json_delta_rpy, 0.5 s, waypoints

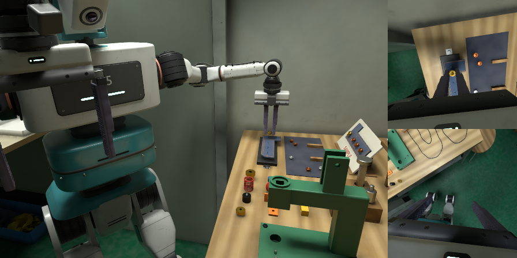R 349 -133 306, 0 0 -100, 0 -100 0, 128. L 108 652 65, 0 0 -100, 79 62 0, 20. Base. Camera 745 -165 485, -77 53 -37, 58 81 -5

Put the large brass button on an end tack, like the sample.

{"left": {"position": {"x": -7.8, "y": 5.2, "z": -9.2}, "rotation": {"roll": 0.0, "pitch": -0.1, "yaw": -0.1}, "grip": 0.12}, "base": {"forward": -0.3, "left": 0.1, "turn_left": 0.0}}
